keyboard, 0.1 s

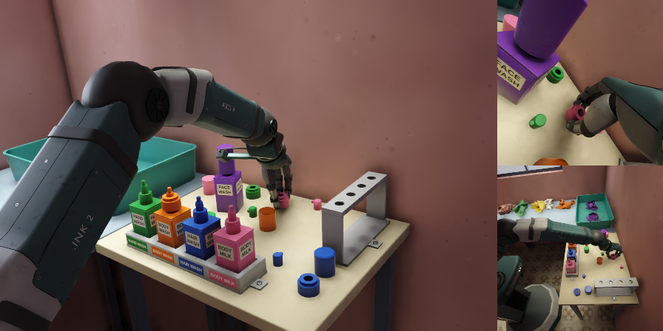R 38 443 946, 7 100 0, 37 -3 93, 30, tips 16 24 124, 24 68 125, 7 69 126. Base. Camera 1269, -3 35 93, 100 7 0

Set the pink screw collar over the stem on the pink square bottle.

> a5 r16 s11 e1 x15
